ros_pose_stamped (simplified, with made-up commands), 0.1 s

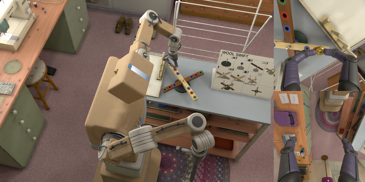R 390 -242 554, 3 0 -100, 0 100 0, 126, tips 0 -74 146, 0 74 147. L 189 587 134, 0 1 -100, -77 63 1, 17, tips 0 18 130, 0 -15 130. Base. Camera 246 -703 1793, -12 52 -84, 97 23 0
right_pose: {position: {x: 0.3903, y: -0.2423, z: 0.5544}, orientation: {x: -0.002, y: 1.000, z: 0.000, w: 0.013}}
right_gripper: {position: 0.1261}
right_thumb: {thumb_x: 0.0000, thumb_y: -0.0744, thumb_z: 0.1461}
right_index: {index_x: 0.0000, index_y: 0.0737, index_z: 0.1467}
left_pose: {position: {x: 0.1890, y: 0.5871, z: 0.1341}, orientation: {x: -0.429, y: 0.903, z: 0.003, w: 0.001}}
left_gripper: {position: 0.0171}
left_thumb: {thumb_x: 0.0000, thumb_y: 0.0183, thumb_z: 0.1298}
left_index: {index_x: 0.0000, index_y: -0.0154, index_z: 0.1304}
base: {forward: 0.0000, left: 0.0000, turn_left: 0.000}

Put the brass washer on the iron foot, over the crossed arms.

right_pose: {position: {x: 0.3901, y: -0.2423, z: 0.5542}, orientation: {x: -0.002, y: 1.000, z: 0.001, w: 0.013}}
right_index: {index_x: 0.0000, index_y: 0.0736, index_z: 0.1468}
left_pose: {position: {x: 0.2261, y: 0.5663, z: 0.1355}, orientation: {x: -0.501, y: 0.865, z: 0.003, w: 0.000}}
left_gripper: {position: 0.0023}
left_thumb: {thumb_x: 0.0000, thumb_y: 0.0122, thumb_z: 0.1273}
left_index: {index_x: 0.0000, index_y: -0.0052, index_z: 0.1257}
